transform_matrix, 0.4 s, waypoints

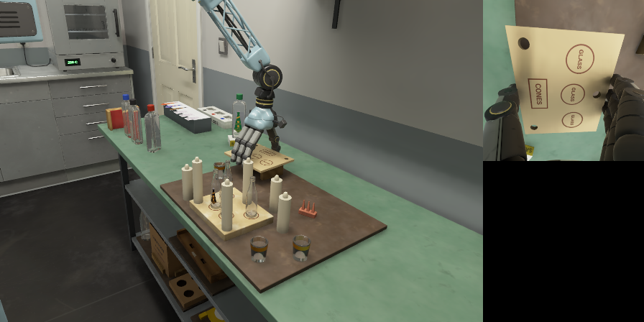R 784 -253 80, -7 2 -100, -96 27 8, 152, tips 0 -89 177, 30 90 178, 0 90 178, -30 90 178. Base. Camera -187 -835 550, 76 51 -40, 57 -82 2
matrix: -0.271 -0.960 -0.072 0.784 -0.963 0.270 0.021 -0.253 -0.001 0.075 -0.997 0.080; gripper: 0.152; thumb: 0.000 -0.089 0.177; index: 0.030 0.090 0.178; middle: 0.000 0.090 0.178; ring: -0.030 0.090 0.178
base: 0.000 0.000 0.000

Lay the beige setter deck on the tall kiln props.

matrix: 0.150 -0.986 -0.078 0.769 -0.989 -0.150 -0.008 -0.257 -0.004 0.078 -0.997 0.156; gripper: 0.141; thumb: 0.000 -0.054 0.185; index: 0.030 0.069 0.184; middle: 0.000 0.069 0.184; ring: -0.030 0.069 0.184
